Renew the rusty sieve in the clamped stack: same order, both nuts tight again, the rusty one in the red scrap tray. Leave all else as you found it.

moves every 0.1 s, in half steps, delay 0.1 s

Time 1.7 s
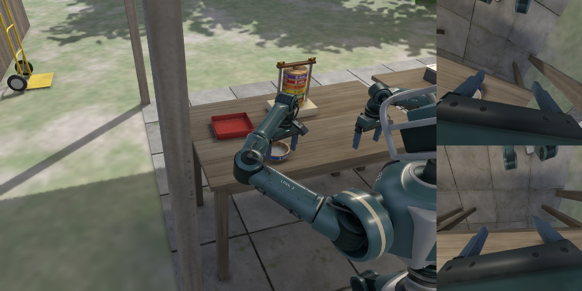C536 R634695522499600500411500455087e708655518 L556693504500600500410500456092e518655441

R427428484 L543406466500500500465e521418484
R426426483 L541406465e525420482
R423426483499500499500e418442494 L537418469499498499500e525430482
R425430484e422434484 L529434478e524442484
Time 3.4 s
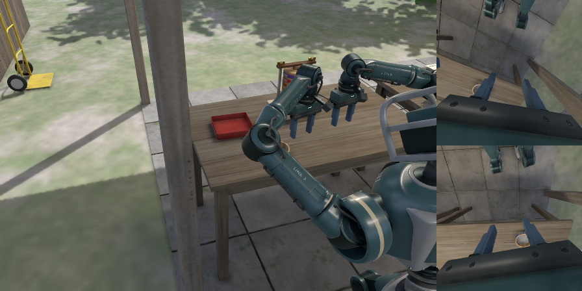C536 R606668513500600500410500456056e679633512 L567668494500600500410500456057e524633435

B495509493
B494510492
L500500500 B493512492
B493513491
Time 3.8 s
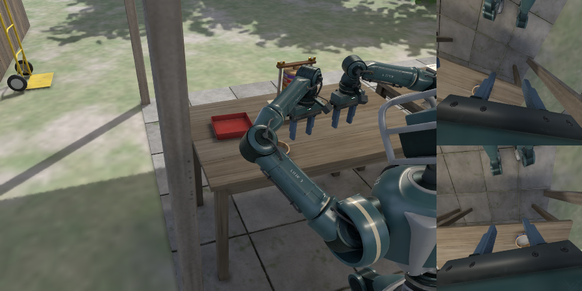C536 R606668510500600500409500458056e678633506 L566668491500600500409500458057e522633433

B492514490
B491516489
B490517488
B490519487
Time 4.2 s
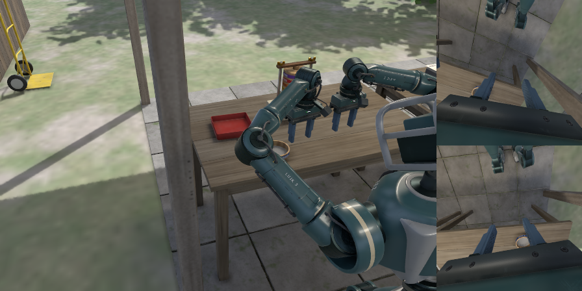C536 R605668504500600500408500461056e677633498 L564668487500600500408500461057e518633431

B489520486
B488521485
B487522484
B487523483
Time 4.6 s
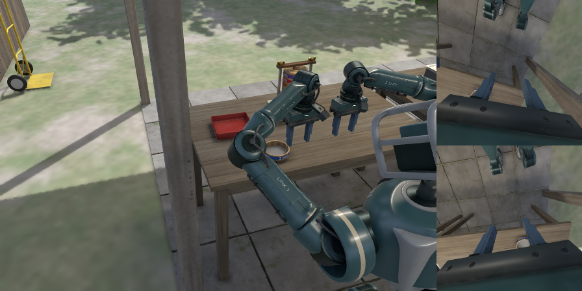C536 R603668496500600500406500465056e675633487 L562668481500600500406500465057e513633427

B487524483
B486525482
B485527481
B484528481
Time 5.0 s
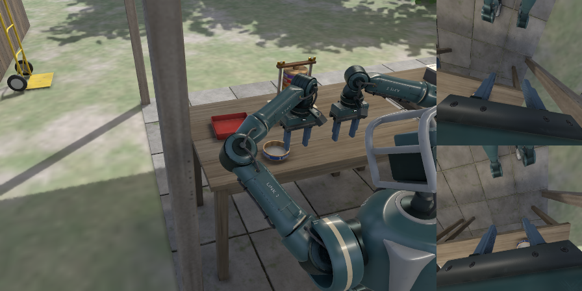C536 R600668488500600500404500471056e672633475 L558668475500600500405500470057e507633424

R500498500501500499500 B484529480
B483530479
B483531478
B483531478
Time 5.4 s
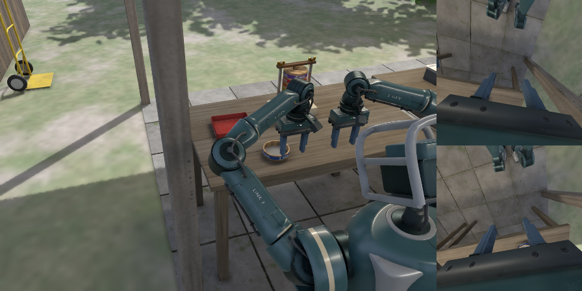C536 R597668479500600500403500476056e668633463 L555668468500600500403500476057e501633420

B482532477
B481534476
B481535476
B481535475
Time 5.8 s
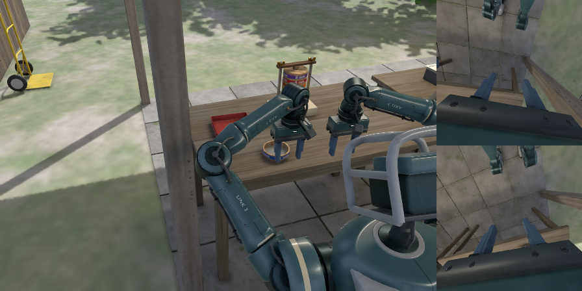C536 R592668466500600500401500484056e661633443 L548668459500600500401500484057e490633415

B480535475
B480536474
B480537474
B479538474
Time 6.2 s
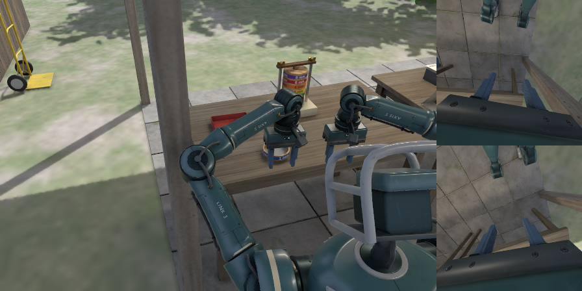C536 R586668454500600500400500492056e653633426 L542668451500600500400500492057e481633412

B478539473
B478539472
B479539472
B479539473
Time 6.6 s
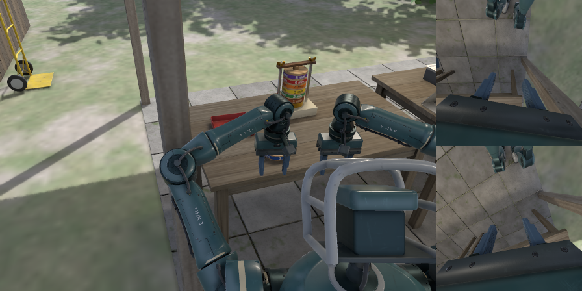C536 R578668442500600500400500500056e642633409 L534668443500600500400500500057e470633409

B478540472
B478541472
B478541471
B478541471
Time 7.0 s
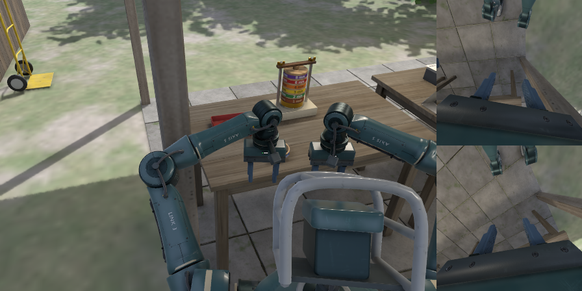C536 R570668432500600500400500508056e633633396 L526668436500600500400500508057e461633407

B477541471
B477541471
B477541471
B478541471
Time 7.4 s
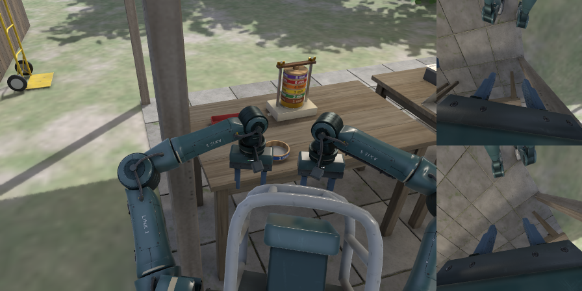C536 R559668420500600500402500518056e616633375 L516668428500600500402500518057e446633406

B478541471
B477541471
B477541472
B478541472
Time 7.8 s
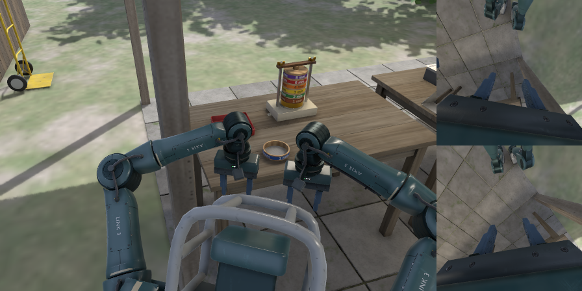C536 R549668411500600500403500526056e605633364 L507668422500600500403500525057e438633406

B478540471
B478540471
B478540472
B478540473
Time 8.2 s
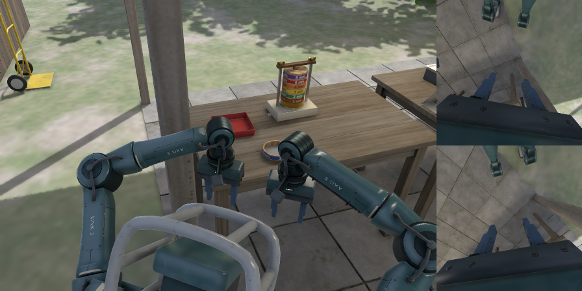C536 R538668402500600500406500534056e589633350 L497668417500600500406500534057e426633407

B478539473
B479539473
B479538473
B479538473
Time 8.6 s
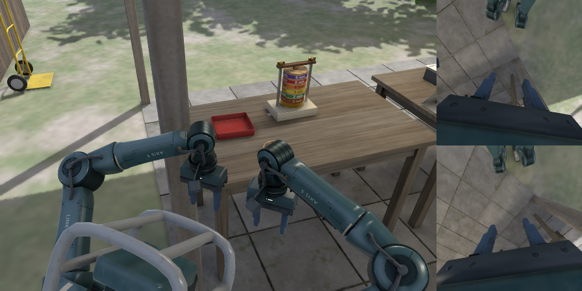C536 R526668394500600500409500542056e572633338 L486668412500600500409500542057e415633408

B480537473
B480536474
B480536475
B480535476
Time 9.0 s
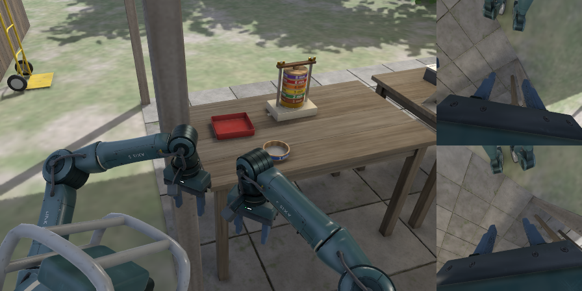C536 R513668387500600500413500550056e551633325 L475668409500600500413500550057e402633412

B481534476
B482533476
B482533477
B482532478
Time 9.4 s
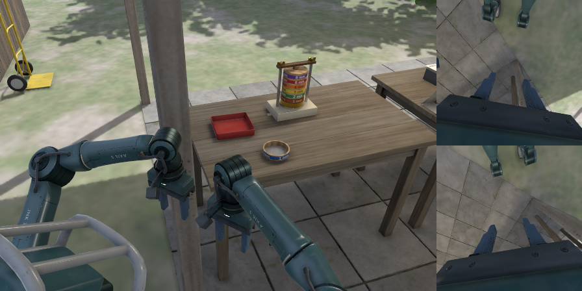C536 R501668382500600500417500556056e535633318 L465668407500600500417500556057e393633415

B483531479
B484529479
R501502501 B484528479
B484528480
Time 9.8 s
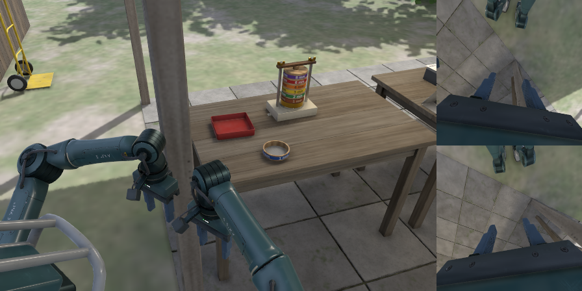C536 R491668378500600500421500562056e521633312 L456668405500600500421500561057e385633418

B485527481
B486525482
B487524483
B487523484
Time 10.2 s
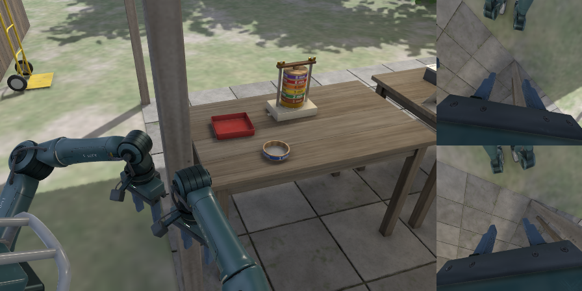C536 R482668376500600500425500566056e508633308 L449668405500600500425500566057e378633422

B487522485
B488521485
B489520486
B490518487
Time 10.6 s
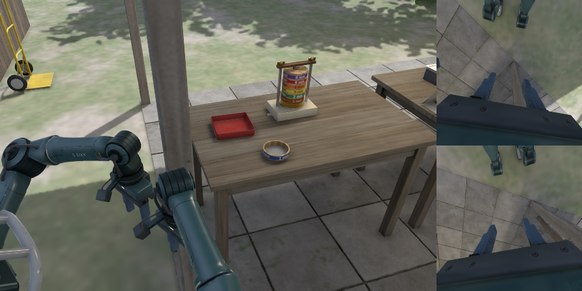C536 R475668374500600500428500569056e500633306 L443668404500600500427500569057e374633424

B490517488
B491516489
B492514490
B493513491
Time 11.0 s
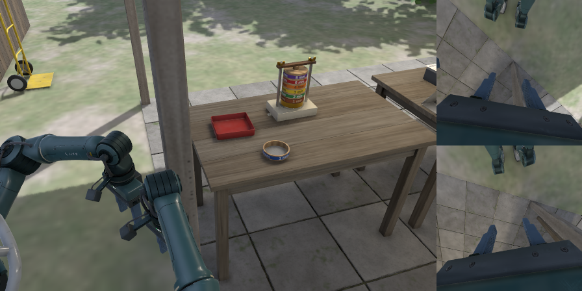C536 R468668373500600500430500572056e489633303 L438668405500600500430500572057e369633427

B493512492
B494510493
B495509493
B496508494
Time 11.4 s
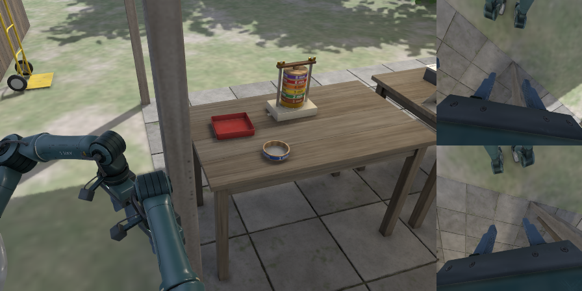C536 R465668372500600500432500573056e484633302 L435668405500600500432500573057e366633429

R500500500 B496506496
B497504497
B498503498
B499502498
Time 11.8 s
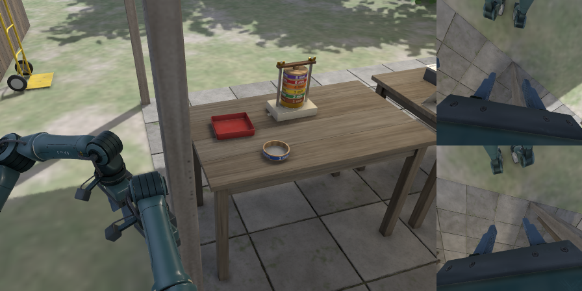C536 R463668372500600500433500574056e481633302 L433668405500600500433500574057e365633430

hold
B500501500
B500502500
B500504499
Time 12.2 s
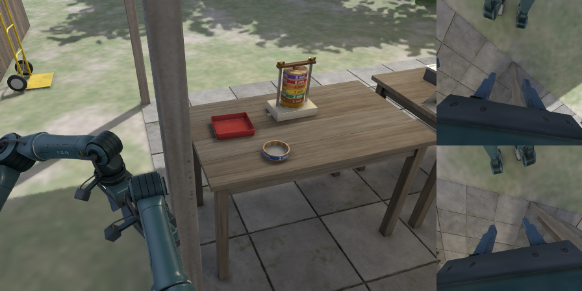C536 R462668372500600500433500574056e481633302 L433668405500600500433500574057e365633430

B500505498
B500506497
B499508496
B499509496
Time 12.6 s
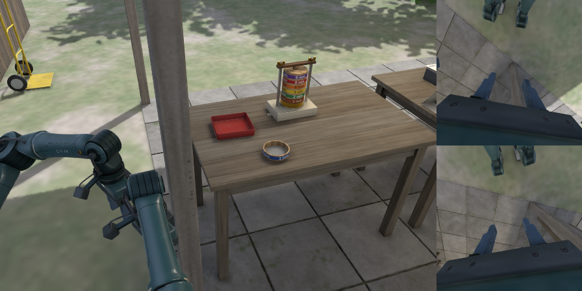C536 R461668373500600500434500575056e479633303 L432668406500600500433500575057e364633432

B500510496
B500512495
B499513494
B499514494
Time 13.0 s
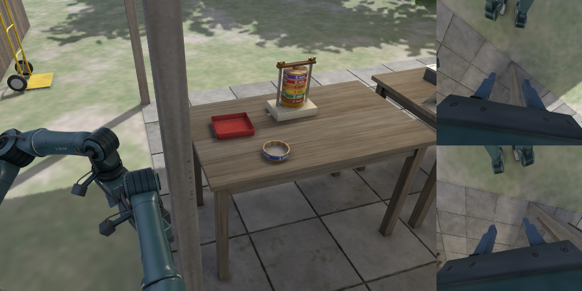C536 R458668376500600500435500576056e475633305 L430668409500600500435500576057e362633436

B499515494
B500517493
B500518493
B499519492
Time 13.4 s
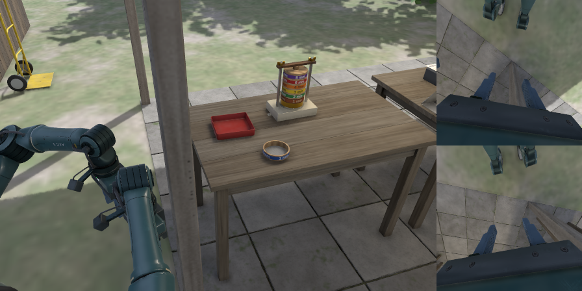C536 R455668379500600500436500577056e470633308 L427668413500600500436500577057e359633441

B499520491
B499522491
B499523491
B499524490
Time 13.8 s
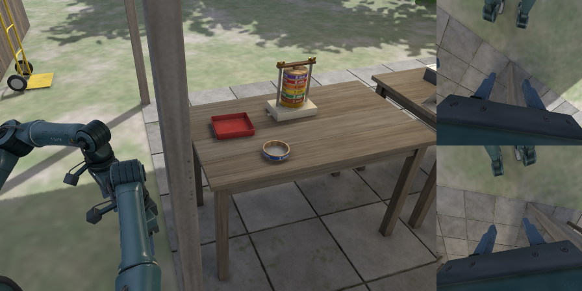C536 R450668384500600500439500579056e463633312 L423668418500600500438500579057e356633448

B499525489
B499526489
B499527489
B499527489
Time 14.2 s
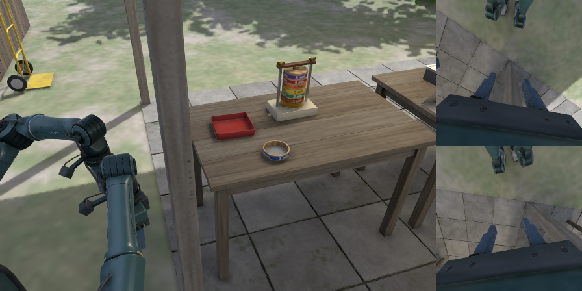C536 R444668389500600500441500581056e454633317 L418668425500600500441500581057e353633457

B499528488
B499530487
B499531487
B498532487
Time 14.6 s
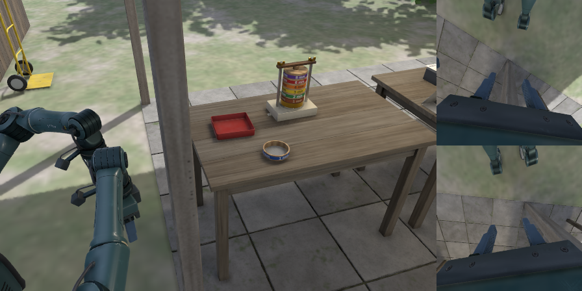C536 R437668396500600500444500583056e445633324 L413668432500600500444500583057e349633467

B498532486
B499533486
B499534486
B499535486
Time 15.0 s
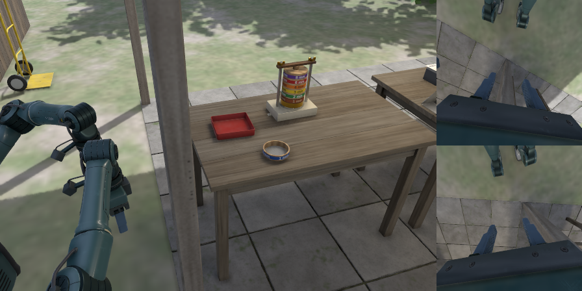C536 R431668402500600500448500585056e438633329 L409668440500600500447500585057e346633475

B499535485
B499536485
B499537484
B498537484
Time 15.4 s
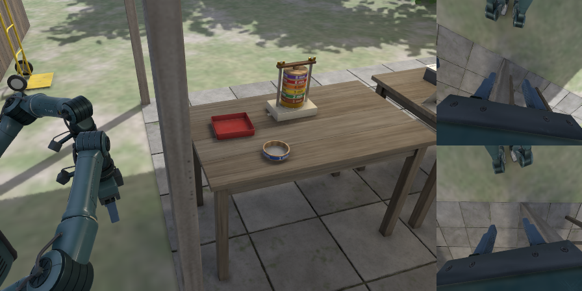C536 R424668412500600500452500588056e425633340 L403668451500600500452500588057e342633491

B498538484
B499538484
B499539484
B499539484
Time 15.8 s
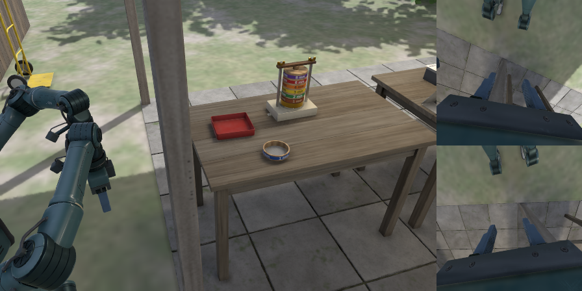C536 R417668422500600500457500590056e414633349 L398668461500600500456500590057e339633504

B498539484
B498540483
B499540483
B499540483
